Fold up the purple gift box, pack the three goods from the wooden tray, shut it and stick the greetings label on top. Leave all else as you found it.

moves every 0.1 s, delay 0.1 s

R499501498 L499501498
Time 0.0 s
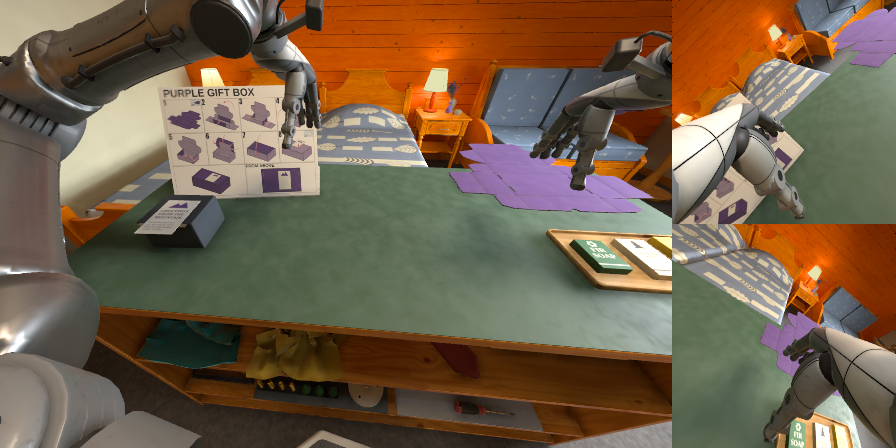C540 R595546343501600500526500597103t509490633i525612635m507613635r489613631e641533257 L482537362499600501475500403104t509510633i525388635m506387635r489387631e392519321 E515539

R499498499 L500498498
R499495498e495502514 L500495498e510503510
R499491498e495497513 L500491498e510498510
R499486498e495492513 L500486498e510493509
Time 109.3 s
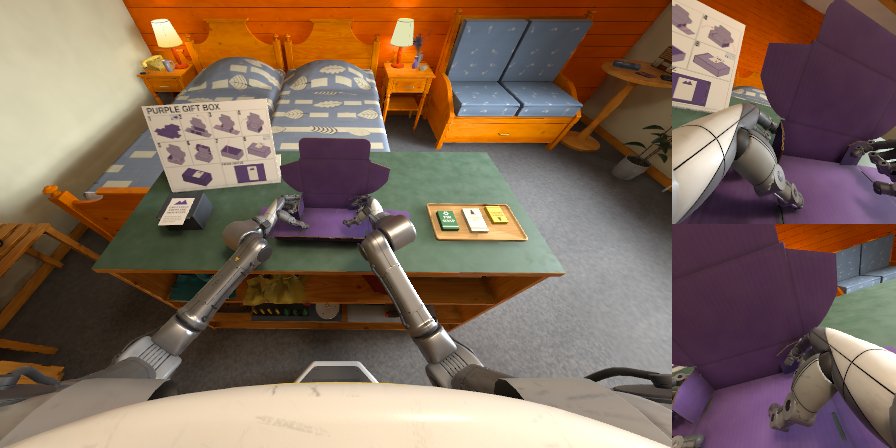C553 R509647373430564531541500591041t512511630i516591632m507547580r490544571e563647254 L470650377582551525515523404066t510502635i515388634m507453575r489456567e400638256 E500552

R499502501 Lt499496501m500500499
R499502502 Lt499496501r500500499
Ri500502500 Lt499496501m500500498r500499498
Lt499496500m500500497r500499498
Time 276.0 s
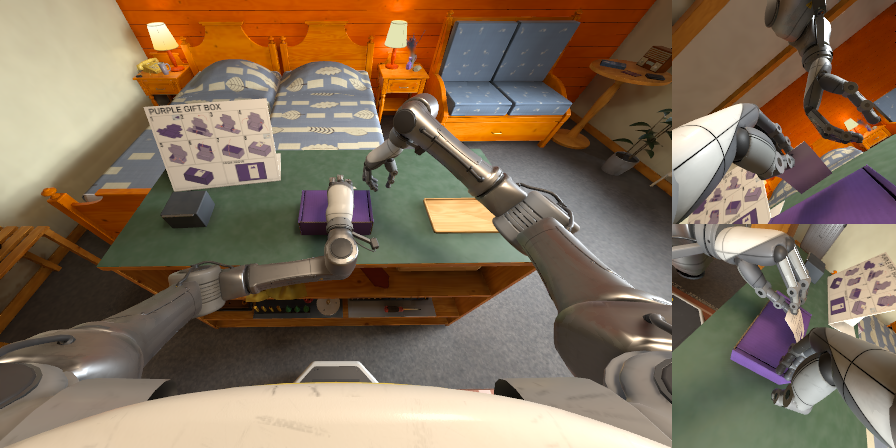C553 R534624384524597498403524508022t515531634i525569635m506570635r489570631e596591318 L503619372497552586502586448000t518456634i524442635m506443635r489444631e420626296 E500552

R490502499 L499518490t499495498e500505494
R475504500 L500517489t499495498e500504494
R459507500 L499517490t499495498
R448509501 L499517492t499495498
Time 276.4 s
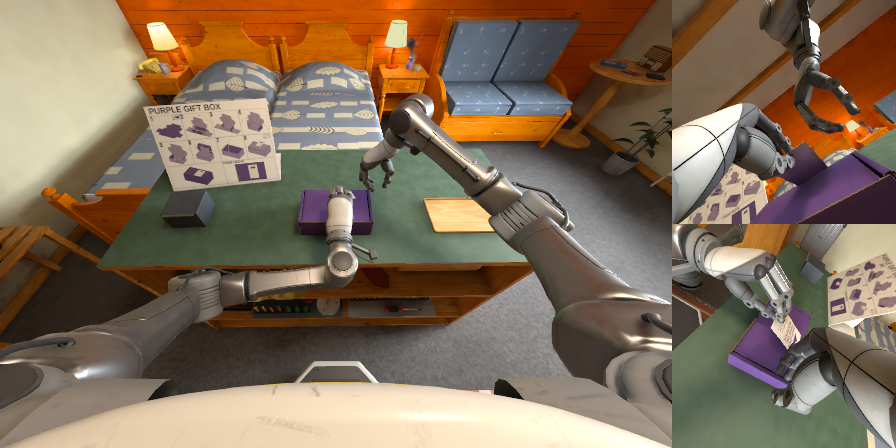C553 R529624384524597498403524508022t515531634i525569635m506570635r489570631e593592319 L503626369497550587501587450000t518456634i524442635m506443634r489444631e419628293 E500552

R448510501 L499516494t499495498
R457511500 L500513495t499494499
R472514499 L500509496t499494499
R486519499 Lt499494498
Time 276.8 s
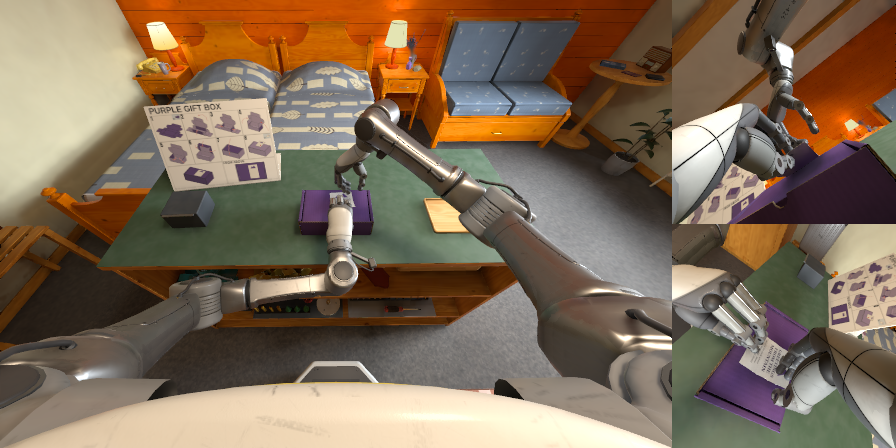C553 R510628384525597497403525508022t515531634i525569635m506570635r489570631e579593323 L503632366497550587502587450000t518456634i524442635m506443634r489444631e420630290 E500552

R496522499 Lt498495498
R500523499 L500501499t498495498
R500518499 Lt498495498
R501512498 Lt498494498
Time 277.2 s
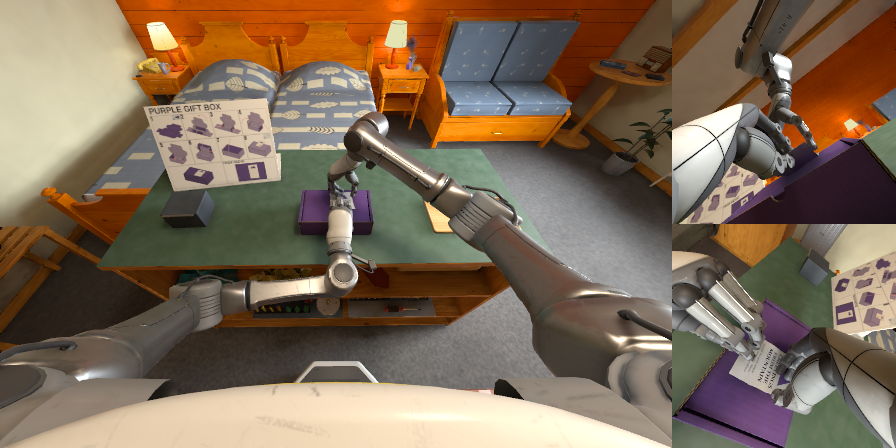C553 R506636385524597498403524508020t515531634i525567634m506568635r489570631e575596323 L503633366497550587501587450000t518456634i524442635m506442635r489444631e419631290 E500552

Ri501505502 Lt498494499i500502500
Ri501507503m501506502 Lt498494499
Ri501508503r500501500 Lt498495498
R504510498500500499500i501510504m501508503 Lt499497499i500501499m500501499
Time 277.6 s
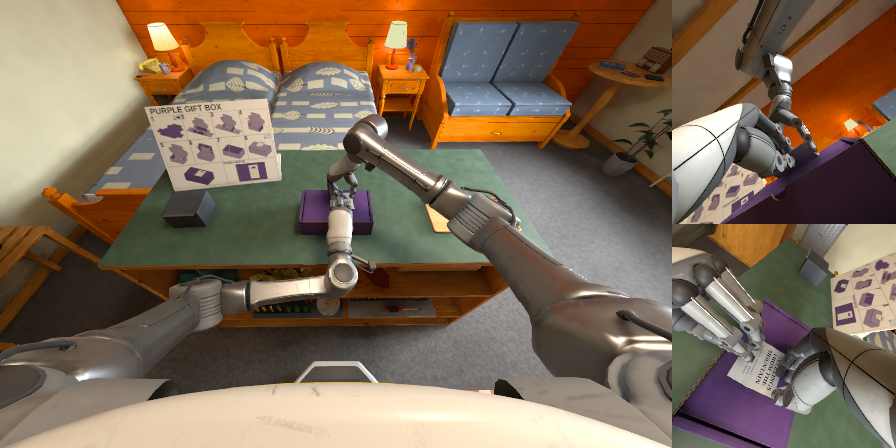C552 R506637385523597498403523508017t515531634i524564633m506565633r489570631e575597323 L503633366497550587502587450000t518455634i525442635m506442635r489444631e420631291 E500552

Ri501511504m501508503 Lt500500499i500500499m500501500
Ri501512504m500508504 Lt500501500i500499500m500499500r500499500
Ri502513503m500508503
Ri502514503m500508503 Lt500501500i500498500m500498500r500498500
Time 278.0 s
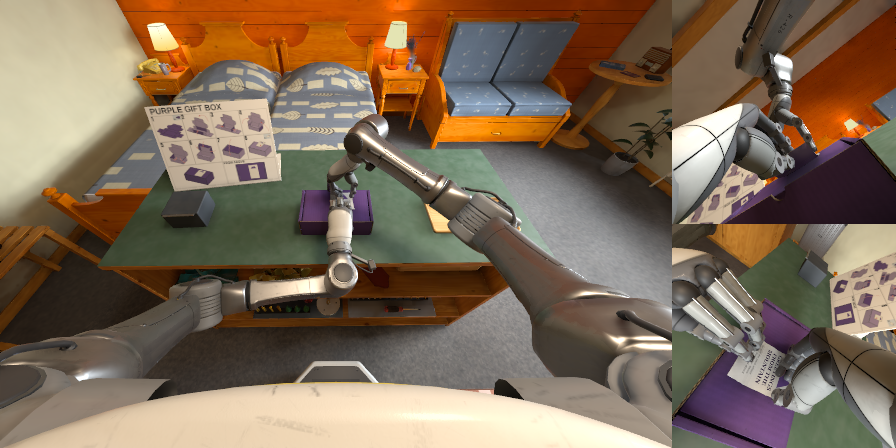C552 R506636385523597498403523508018t515531634i524565634m507568634r489571631e576597323 L503633367497550587502587450000t517457634i525442635m506442635r489444631e420631291 E500552

Ri502514503 Li500498500m500498500r500498500
Ri502515504m500509504 Lt499505499i500495500m500495500r500494500
Ri502516504 Lt499510499i500492500m500492500r500490500
Lt498512499i500492500m500492500r500490501
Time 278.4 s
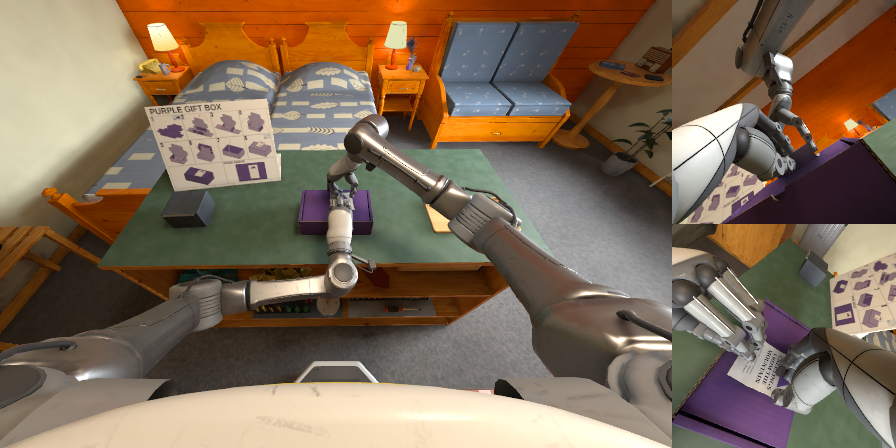C552 R506636385523597499403523508019t515531634i524566634m507568634r489571631e576597323 L503633367497550587502587450005t517460634i525438635m506439635r489441631e420631291 E500552

Ri502517503m500509504 Lt499509499r500493501
Ri503518503 Lt499506500
hold
Ri503519503m500509504 L499500496499500500500t500501500
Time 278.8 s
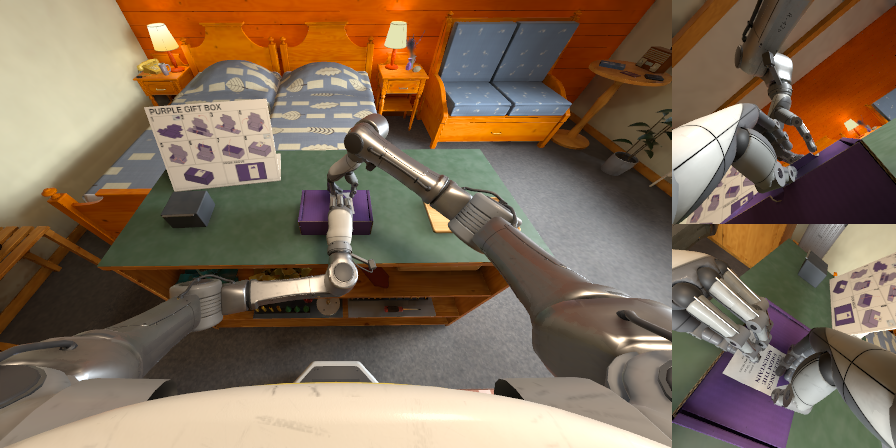C552 R506636385523597499403523508020t515531634i524566635m507569635r489571631e575597323 L503633367497550587502587450025t515472634i525431635m506431635r489430631e420631291 E500552

L499500492498500500500t500499500
Ri503520503 L499500488497500500500t500498500
L500500484497500500500e499502497
Ri502517502m500508503 L501499482497500500500t500499500
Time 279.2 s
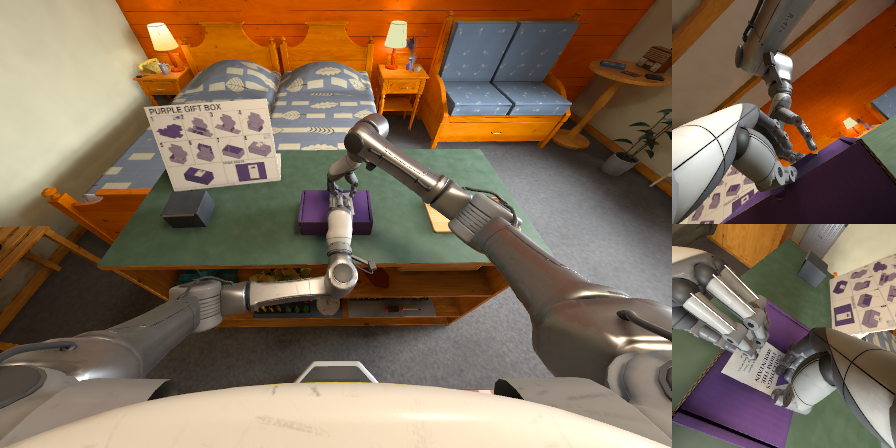C552 R506636385523597499403523508021t515531634i525568635m506570635r489571631e576597323 L503633365497551586502586449024t515471634i525431635m506431635r489430631e419631290 E500552

Ri501516502m500506502 L502498482496500500500
L501499484494500500500t500498500
L501499484493500500500
Ri501515503 L500498486495500500500
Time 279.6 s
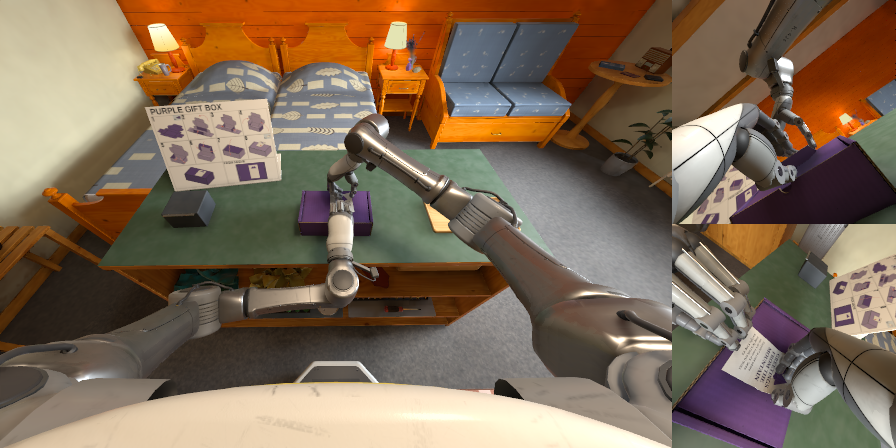C552 R506636386523597499403523508023t515531634i525570635m506571635r489571631e576597324 L503633358497556583502583444023t515470634i525431635m506431635r489430631e419633288 E500552

hold
Rm501505503 L500501498
hold
hold
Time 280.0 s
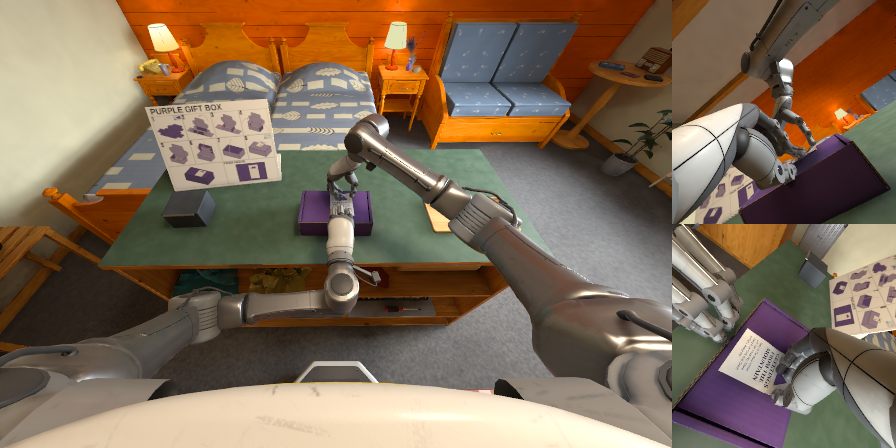C552 R506636386522597499403522508023t515531634i525570635m506571635r489571631e576597324 L503632355497560580502580440022t515468634i525431635m506431635r489430631e419634286 E500552

Rm501505503
Ri500515503 L501502501
L502503502
Rm501505502
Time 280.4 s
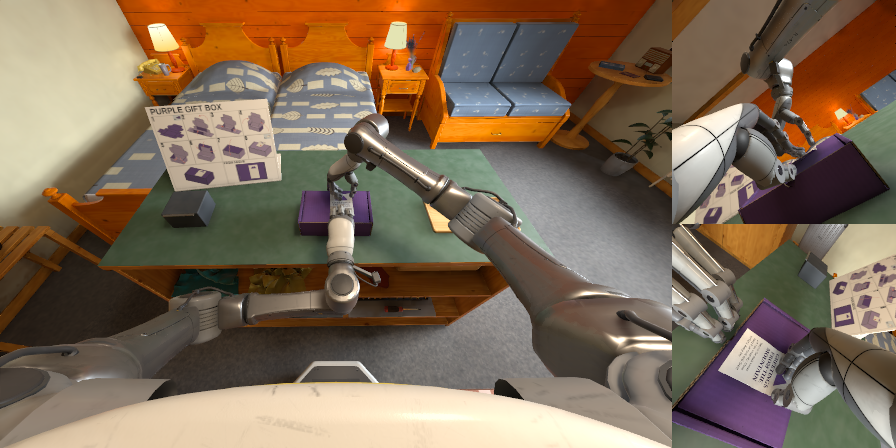C552 R506636386522597499403522508022t515531634i525570636m506570636r489571631e576597324 L504632355497560580502580440022t515468634i525431635m506431635r489430631e420634286 E500552

R503514500
hold
hold
Rm500505502 L487502501494500500500e489496501
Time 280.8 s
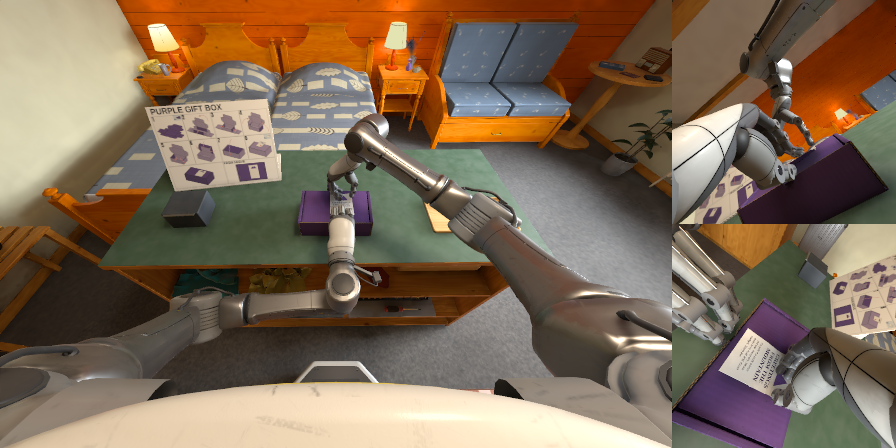C552 R506636386522597499403522508022t515531634i525570636m507570636r489571631e576597324 L504632355497560580502580440022t515468634i525431635m506431635r489430631e420634286 E500552

L474502502488501499500e476494499
Ri501515502 L462502502483501499500e466492496
L457502502481502500500e463490495
L455502503481502500500e461486496
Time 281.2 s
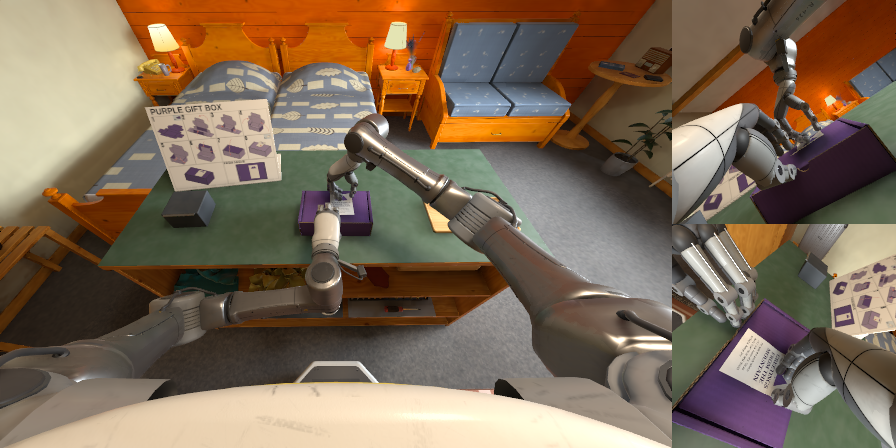C552 R506636386522597499403522508022t515531634i525569635m507570636r489571631e576597324 L493633355499573568502568427022t515468634i525430635m506431635r489430632e411633285 E500552

L456503504482502500500e461484497
Rm500505502 L461508509488501500500e465484496
L468513513494500501500e471486495
L480518510
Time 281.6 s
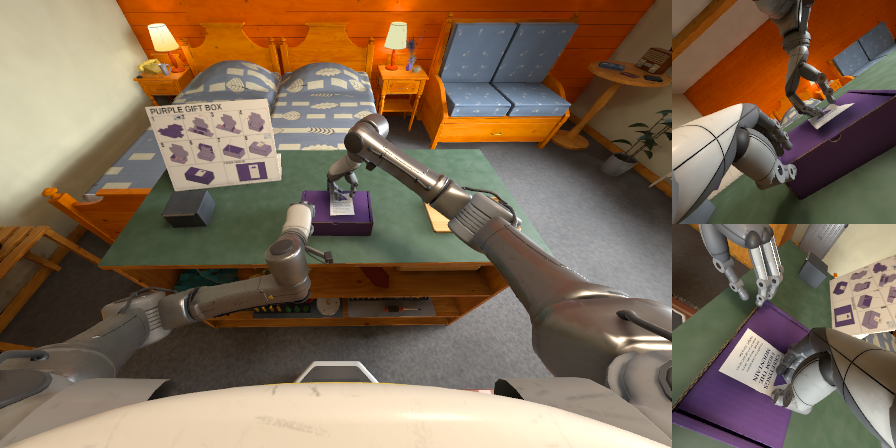C552 R506636386522597499403523508022t515531634i525569635m507569635r489571631e576597324 L476636357501586551499551414022t515468634i525430635m506431635r489430632e395627282 E500552

R502513500 L492519504
R495511501 L499514501500500500500
R487509502499501498500i502517503m500506502 Lm500500501
R484507503
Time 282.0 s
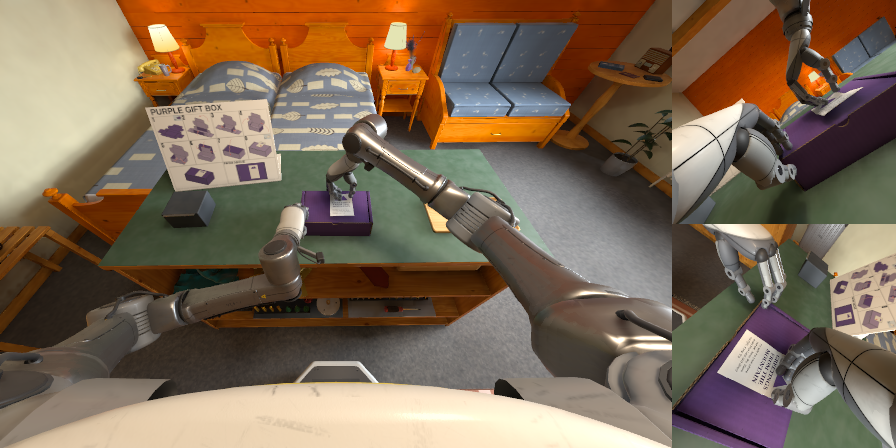C552 R504636386523597498403523508020t515531634i524567635m506568635r489571631e574597324 L472640358500586551499551414023t515468634i525430635m506429634r489430632e390626280 E500552

R489506502500501499500 Lm501501502
R503506501i502519503m501507502
R517507500 Lm500501503
R525508499i502517502 Lm500501503
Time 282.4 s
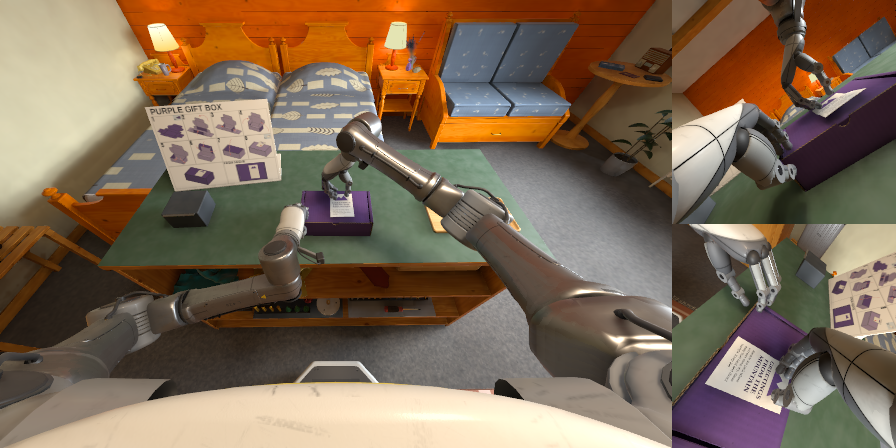C552 R502635387523597499403523509026t515531634i525573636m507573636r489571631e572596325 L472640358500586551499551414022t515468634i525430635m507430634r489430632e391626279 E500552

R527510499i502510501m500499500 Lm500501503
R527512498i501501500m499495499
R526513495i500490500
R519513487i499481500 Lm499501502
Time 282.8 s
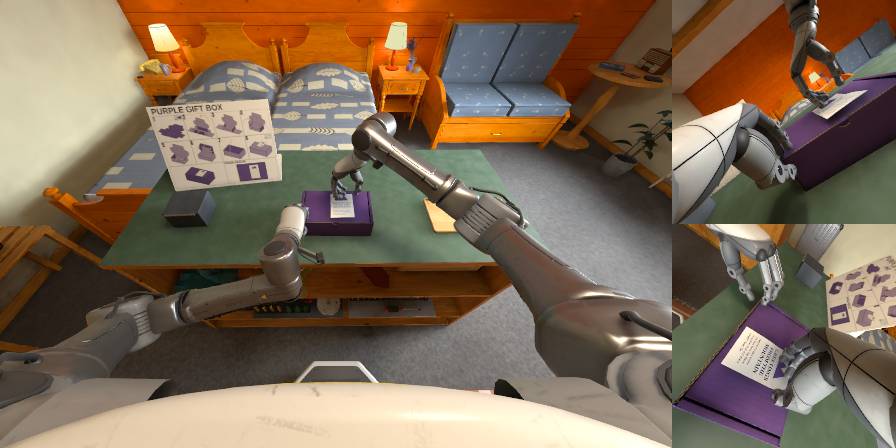C552 R511634386520598499403520509036t515531634i527596637m507572636r489571631e579597323 L472640358500586552499552414022t515468634i525430635m507430635r489430632e391626279 E500552

R511513480i498476499
R504512478i498477497m500499499
R497510480i499486497
R488506488i500494499
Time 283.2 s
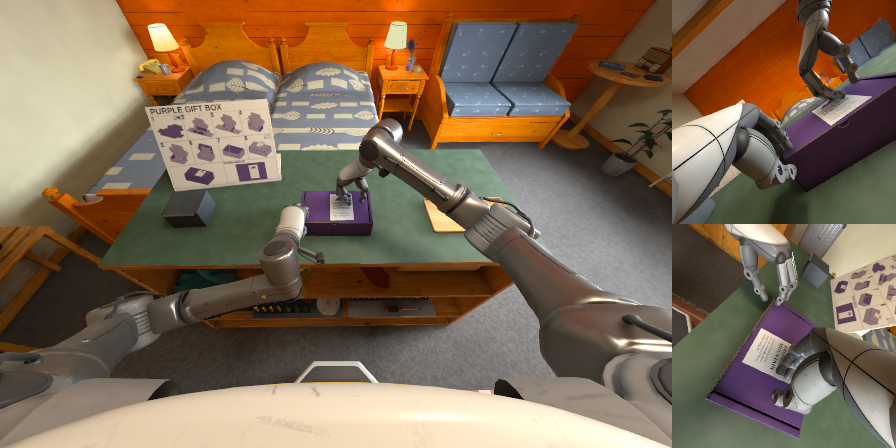C552 R513636379522598499403522509020t515531634i524567635m506569635r489571631e585600319 L472639358500586552499552414022t515468634i525430635m506431635r489430632e390625279 E500552

R481504495 Lm500500503
R476503499i501502501m501504502
R475503499i501505501m501505502 Lm501499503
R477503499i501506502m501506503
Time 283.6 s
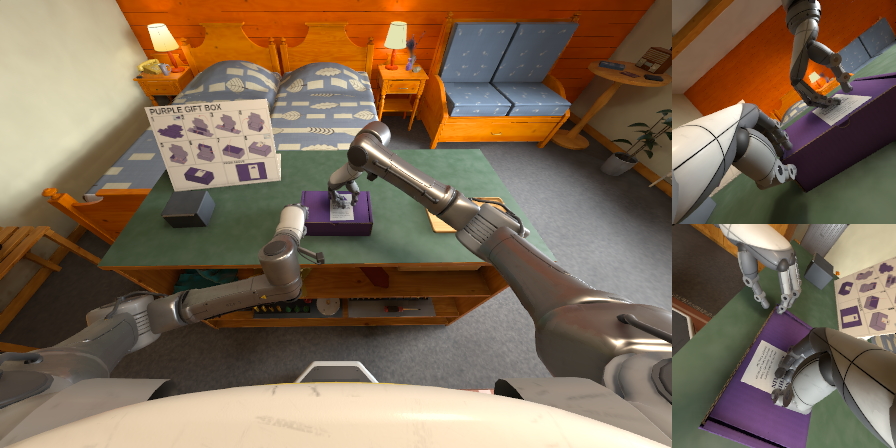C552 R505637377524597498403524509016t515531634i524562634m506566633r489570631e580601320 L472639358500586552499552414022t515468634i525430635m506431635r489430632e391625279 E500552

R480503496i501507502m500507503
R487503488i501508502
R495503481i501509502m500508503
R502504478i500509502m500507503 Lm500498502
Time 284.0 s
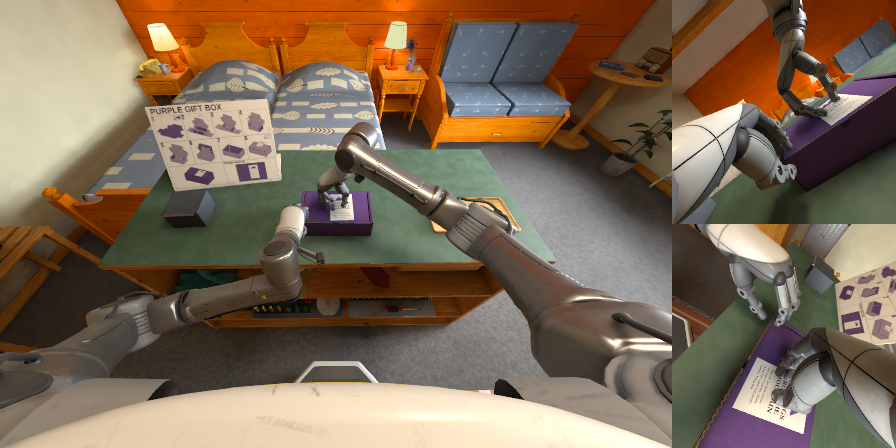C552 R499637374524597498403524509019t515531634i525566635m506568635r489570631e575601321 L472639358500586552499552414022t515468634i525430635m507431635r489430632e391625279 E500552

R506504480
R514505487i500506501
R521505494
R526506499i501502500m501502501
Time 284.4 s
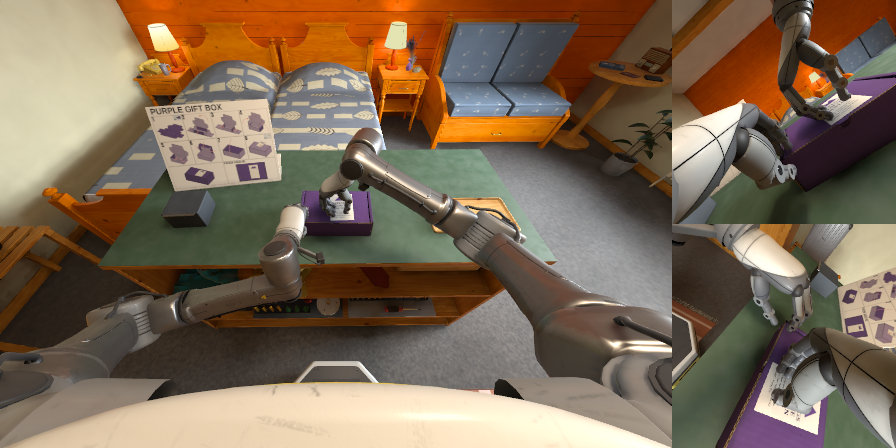C552 R502636368523597499403523509025t515531634i524573636m506573636r489570631e580604318 L472640358500586552499552414022t515468634i525430635m507430635r489430632e391626279 E500552

R527506500i501500500m501500501
R527506500i501499500
R524506500i500498500m500499500
R517506500i500497500
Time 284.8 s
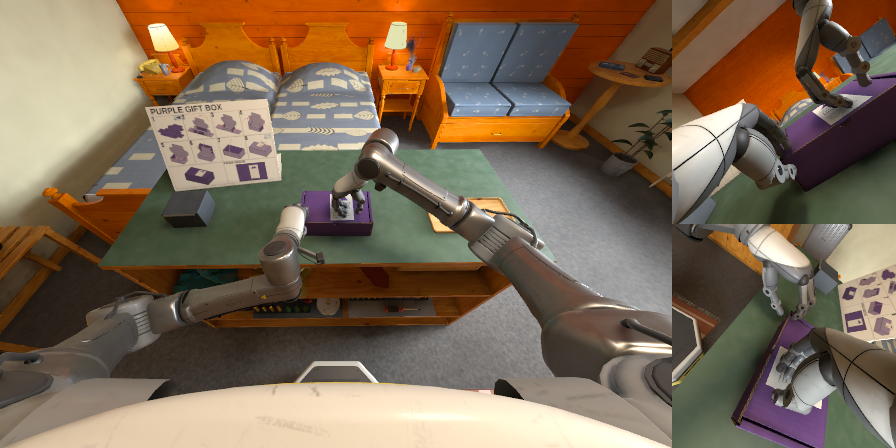C552 R511636367523597499403523509025t515531634i526573636m507572636r489570631e588604315 L472640358500586552499552414022t515468634i525430635m507430635r489430632e391626279 E500552

Rm500499500
Ri500498500
hold
R503503500t500498500i500502500m499503500r500502500 L500507502t500502500i500498500m500496502r500497500
R503490500t499495500i499507500m499507500r500506500 L500496502t499506500i500494500m500491502r500494500
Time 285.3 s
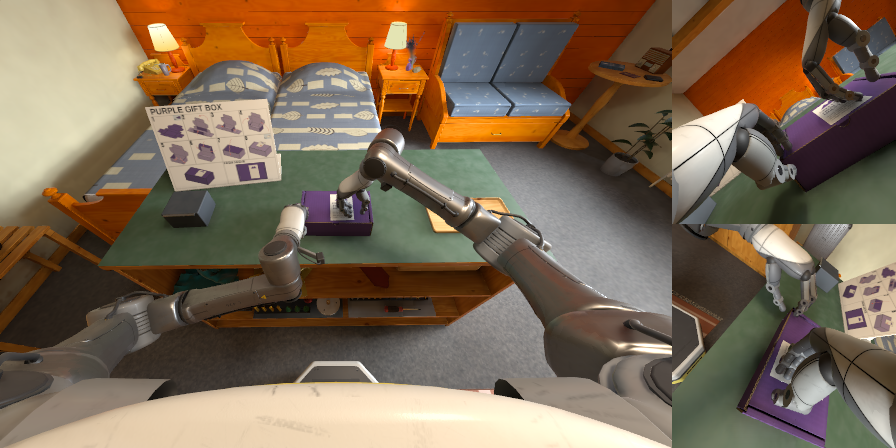C552 R514636367523597498403523509022t515531634i525570635m507570636r489570631e590604314 L472640358500586552499552414022t515468634i525430635m507430635r489430632e391626279 E500552

R504475499500501499500t499492500i499511500m499512500r500509500 L499483502t499509500i500491500m500486502r500491500e498492512
R511470497501505501500t498490500i500511500m500511500r500510500 L491472500497501500500t498510500i500490500m500487500r500490500e489484513
R522476494501509502500t498489500i500510500m500509500r500510500 L480472497495503500500t498510500i500489501m500491499r500490500e478477508
R534487492502514503500t498489500i500509500m500508500r500511500 L466481496493505501500t498511500i500489501m500493499r500490500e462469499
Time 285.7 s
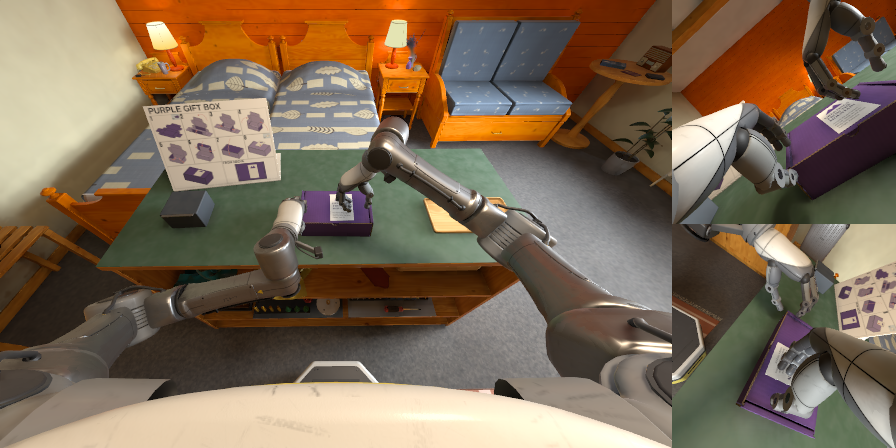C553 R516628366523597498403523512042t514523634i525581635m506582636r488580631e593601313 L470634357500587549499549413042t514477634i525421635m507417637r489420632e389623280 E500552

R541497491503517503500t498489500i500510500m500509500r500511500 L455492497491507502500t498511500i500489500m500492499r500489500e451461490
R544503492503519504500 L450498498490508502500e447454484
R545503492503519504500 L449499499489508502500e450448482
R545503492503519504500 L449499499489507502500e454444481
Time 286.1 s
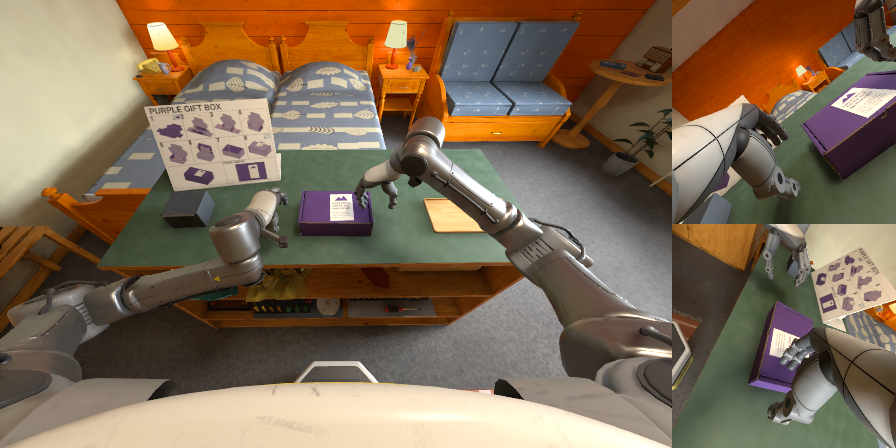C552 R531625364517598497408517534066t512510634i525592636m506592636r488593631e606604304 L454629356502592538489538408066t512490634i525408636m507407636r489407632e371608276 E500552

R545503492503519504500 L449499498489507502500e459440480
R545504492503519504500 L449499498489507502500e465439481
R545504492503519503500 L449499499490507502500e471437482
R545504491502519503500 L450499499490508502500
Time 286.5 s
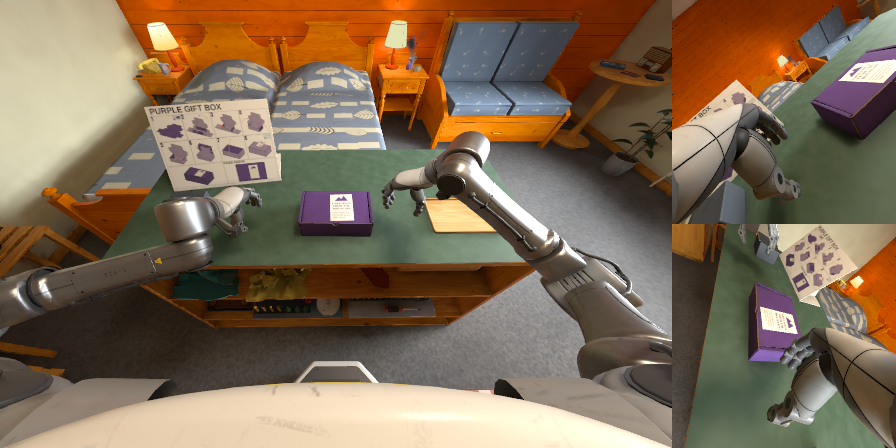C552 R549626361510599498420509559068t512509634i525593635m506593636r488594631e619607288 L432628355503597522478522405069t512491634i525407635m507407635r489406632e354585267 E500552

R544503491503518504500e518505464 L451499499490507502500
R544503492503518504500e515506464 L459499499491506501500
R544503492503519504500 L469499499493504501500
R544504491503519503500 L484500498
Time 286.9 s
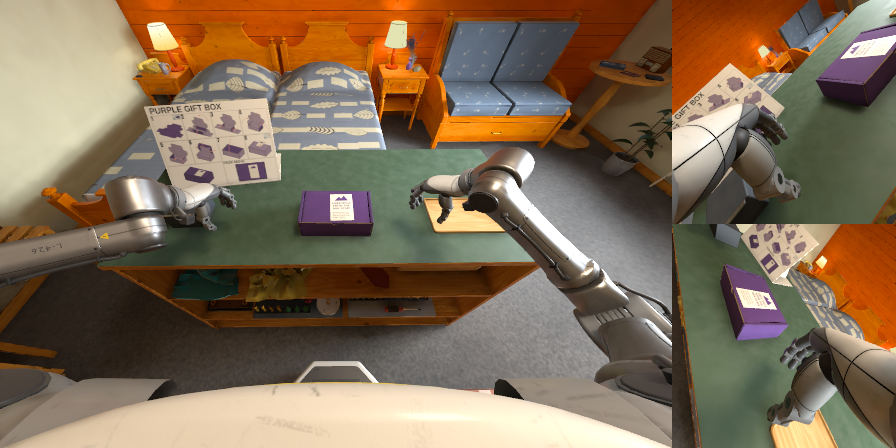C552 R567626358504600500438502578068t512509634i525593635m506593636r488594631e628610272 L413628355502600508468509406069t512491634i525407635m507407635r489406632e346562261 E500552

R543504491503518503500 L494501499
R537503492503515503500
R528502494502512502500
R515502497
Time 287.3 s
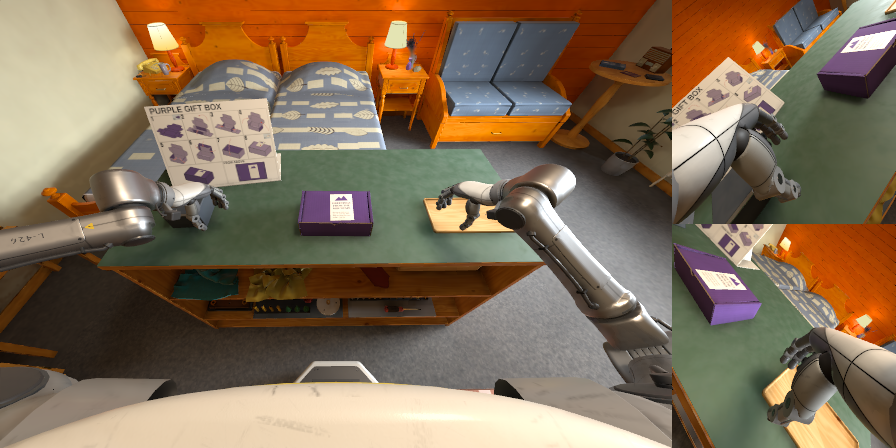C552 R584627355498600504460496592068t512509634i525593635m506593636r488594631e632612257 L408628355502600505466505406069t512491634i525407635m507407635r489406632e346558260 E500552

hold
hold
R500501499500501500500
hold
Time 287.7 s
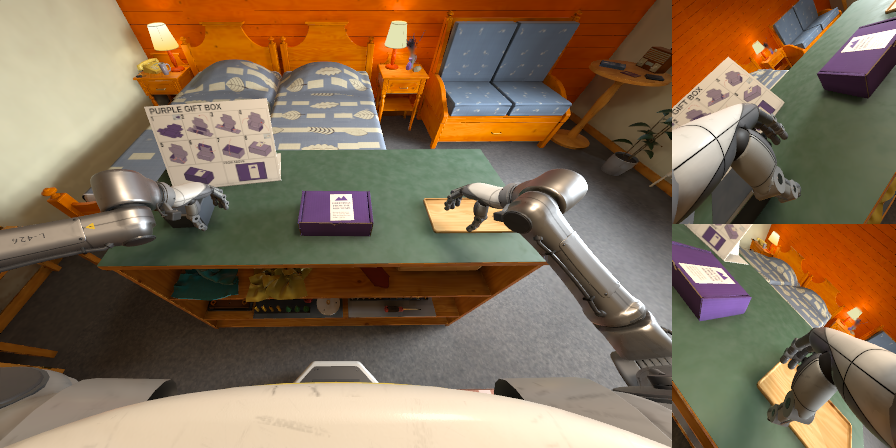C552 R588628355498600505465495594068t512509634i525593635m506593636r488594631e633612254 L408628355502600505467505406069t512491634i525407635m507407635r489406632e346558260 E500552

hold
hold
hold
L500501498
R501501500 L501500497
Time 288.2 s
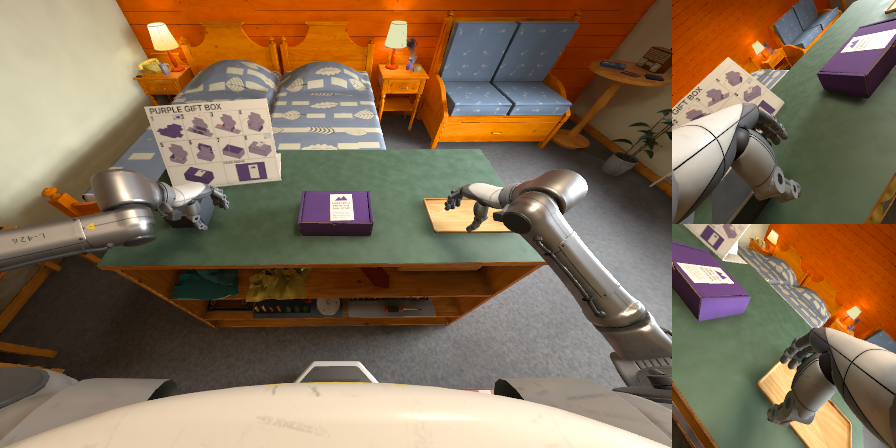C552 R588628355498600505466495594068t512509634i525593635m506593636r488594631e632612254 L408628355502600505467505406069t512491634i525407635m507407635r489406632e346558260 E500552

hold
hold
hold
hold
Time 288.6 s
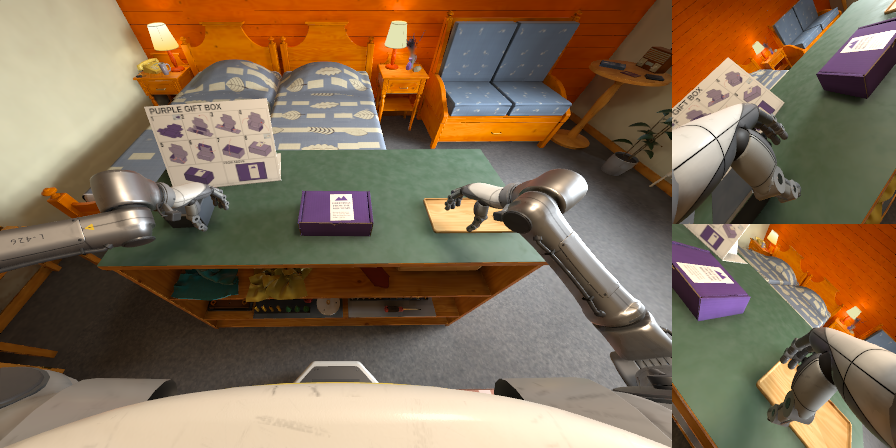C552 R588628355498600505466495594068t512509634i525593635m506593636r488594631e632612254 L409627354502600505466505406069t512491634i525407635m507407635r489406632e346558260 E500552

hold
hold
hold
hold
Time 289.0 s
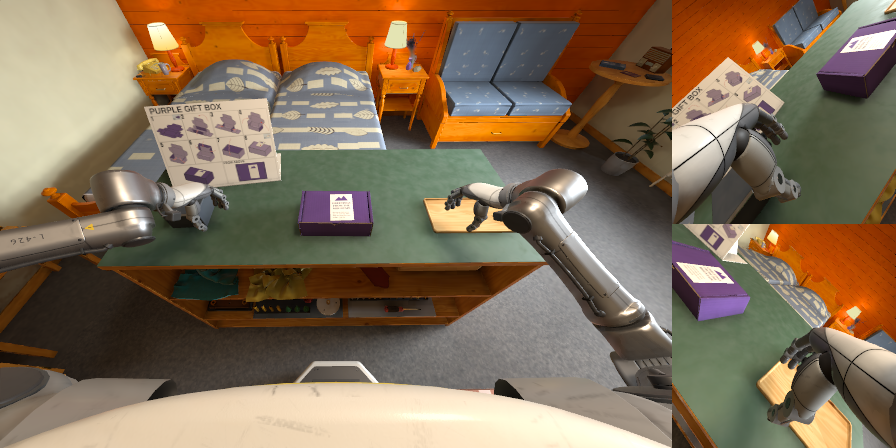C552 R588628355498600505466495594068t512509634i525593635m506593636r488594631e632612254 L409628354502600505467505406069t512491634i525407635m507407635r489406632e346558260 E500552

hold
hold
hold
hold
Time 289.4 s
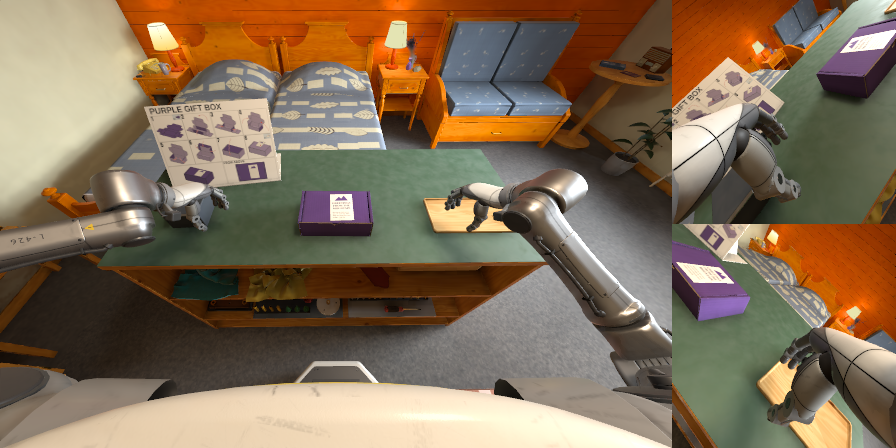C552 R588628355498600505466495594068t512509634i525593635m506593636r488594631e632612254 L409628354502600505467505406069t512491634i525407635m507407635r489406632e346558260 E500552

done
